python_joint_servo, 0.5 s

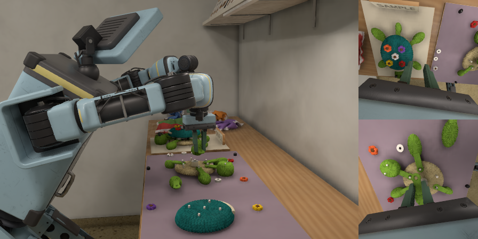R joints 135 4 -99 83 -77 84 159, 507 40 105, 1 -1 -100, -99 -13 -1, 18. L joints 137 62 -87 98 100 -104 -150, 507 373 192, -1 -1 -100, -13 -99 1, 28. Torso joints 320. Base. Camera 353 -1102 440, 7 98 -19, 100 -8 -3
right.servo_j([2.360, 0.078, -1.727, 1.444, -1.348, 1.473, 2.783])
right.gripper.move(0.018)
left.servo_j([2.398, 1.085, -1.524, 1.716, 1.742, -1.819, -2.610])
left.gripper.move(0.028)
torso.move(0.320)
base.move(0.000, 0.000, 0.000)

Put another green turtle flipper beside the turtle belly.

right.servo_j([2.319, -0.179, -1.719, 1.256, -1.362, 1.457, 2.798])
right.gripper.move(0.000)
left.servo_j([2.398, 1.083, -1.525, 1.717, 1.742, -1.818, -2.609])
